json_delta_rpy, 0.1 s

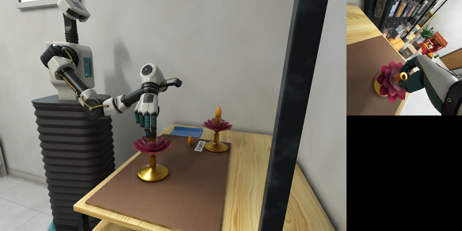R 524 -456 172, 0 0 -100, 4 -100 0, 18, tips 15 29 124, 24 63 126, 6 63 125, -10 43 56, -22 41 51. Base. Camera 645 -1087 407, -7 96 -26, 100 8 1

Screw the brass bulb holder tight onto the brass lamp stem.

{"arm": {"rotation": {"roll": 0.0, "pitch": 0.0, "yaw": 5.8}, "grip": 0.18, "thumb": {"thumb_x": -0.5, "thumb_y": -4.1, "thumb_z": 0.5}, "index": {"index_x": 0.5, "index_y": 2.6, "index_z": 0.5}, "middle": {"middle_x": 0.0, "middle_y": 2.1, "middle_z": 0.5}}}
